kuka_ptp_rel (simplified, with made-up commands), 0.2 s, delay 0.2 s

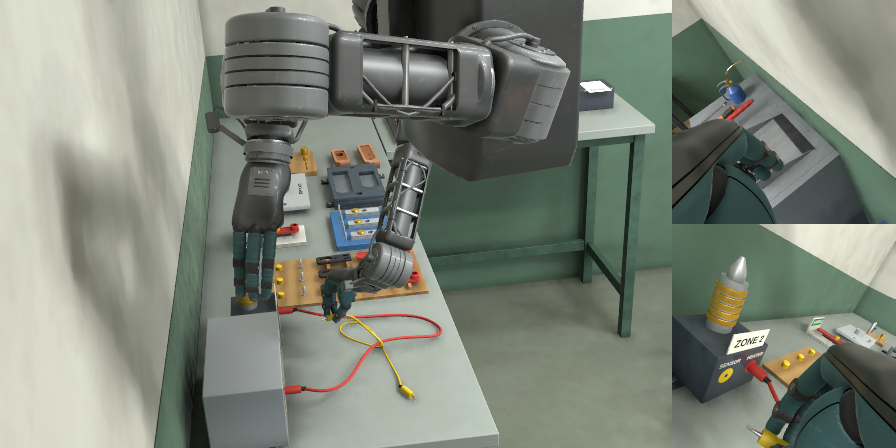R joints -34 44 -41 101 -39 -82 153, 146 -398 82, 24 -18 -96, 24 -94 23, 6, tips 15 37 124, 24 58 126, 6 58 125, -10 36 63. L joints 110 25 -113 132 -93 98 -2, 352 103 481, 7 -13 -99, -31 -94 11, 96, tips 15 12 123, 21 -106 124, 4 -106 125, -13 -107 122. Torso joints 666. Base. Camera 464 1209 1050, -19 -89 -42, -97 24 -7

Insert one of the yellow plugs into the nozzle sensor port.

R: PTP_REL {A1 -0.83, A2 0.91, A3 4.09, A4 -0.63, A5 7.00, A6 4.15, A7 2.08}
R: GRIP(0.0)
